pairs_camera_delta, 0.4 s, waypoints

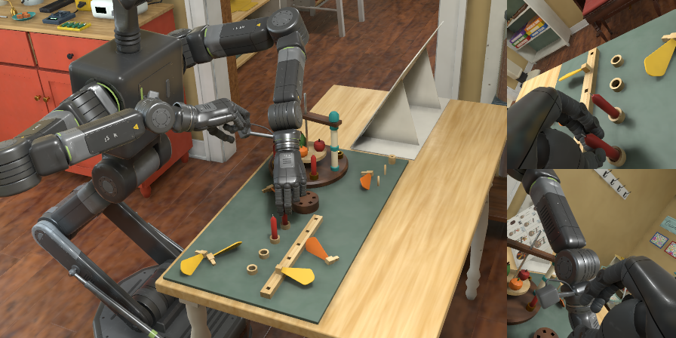R -41 -84 1492, 49 54 68, 74 -67 0, 20, tips 15 29 125, 24 64 125, 6 64 125, -10 40 66, -22 39 59. L 76 94 1555, 8 89 45, 3 -45 89, 5, tips 15 -38 124, 24 -60 125, 6 -55 125, -10 -40 59, -21 -40 53. Base. Camera 955, -8 -85 -52

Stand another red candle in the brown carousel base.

R: position x=+0 y=+0 z=+0 grip=-1 thumb thumb_x=+0 thumb_y=+1 thumb_z=+0 index index_x=+0 index_y=+0 index_z=+0 middle middle_x=+0 middle_y=+1 middle_z=+0 ring ring_x=+0 ring_y=+0 ring_z=+0 little little_x=+0 little_y=+0 little_z=+0 | L: position x=-3 y=-30 z=-18 rotation rx=-0.1 ry=+0.0 rz=+0.0 grip=-5 thumb thumb_x=+1 thumb_y=-10 thumb_z=-3 index index_x=-1 index_y=+6 index_z=-2 middle middle_x=+0 middle_y=+3 middle_z=-1 ring ring_x=-1 ring_y=-1 ring_z=-2 little little_x=+0 little_y=-1 little_z=-2
